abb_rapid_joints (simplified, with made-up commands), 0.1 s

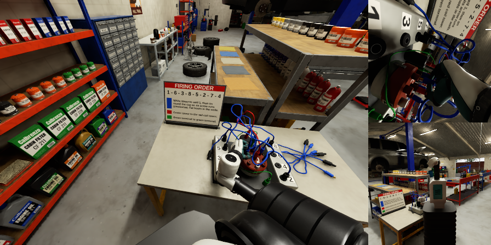R joints -31 37 118 -40 -87 19, 232 -527 167, -35 -86 -38, 93 -36 -4, 3, tips 15 34 106, 18 59 109, 7 45 63, -10 43 56, -22 42 51. Torso joints 435. Base. Head -30 42. Camera 62 -45 725, 64 -37 -67, -50 -87 0
MoveAbsJ [-30.8,36.9,118.3,-39.9,-87.0,18.6], v10, fine, tool0;
g_MoveTo 2.7;
Set_thumb [15.5,33.9,106.4];
Set_index [18.1,58.6,108.8];
Set_middle [6.5,44.6,62.9];
Set_ring [-10.0,42.8,56.0];
Set_little [-22.0,42.2,50.8];
Set_torso [435.3];
Set_base [0.0,0.0,0.0];
Set_head [-29.9,42.1];

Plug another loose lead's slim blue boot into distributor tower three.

MoveAbsJ [-31.0,36.7,117.8,-39.8,-86.6,18.9], v40, fine, tool0;
g_MoveTo 0.0;
Set_thumb [20.8,58.5,90.5];
Set_index [24.2,34.3,89.8];
Set_ring [-10.1,42.6,55.9];
Set_little [-21.5,41.8,51.1];
Set_base [0.1,0.0,0.0];
